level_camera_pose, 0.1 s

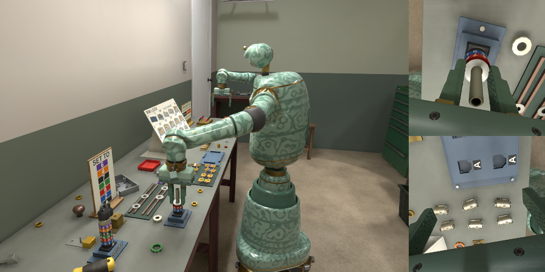R 126 360 1897, -1 100 0, 99 1 -14, 110. L -90 483 797, 0 100 1, -97 0 23, 28. Base. Camera 558, 0 30 95, 100 0 0
R531590724499600500599501486110 L477621449500600501403500523028 B500500500

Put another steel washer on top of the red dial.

L477621449500600501403500523027
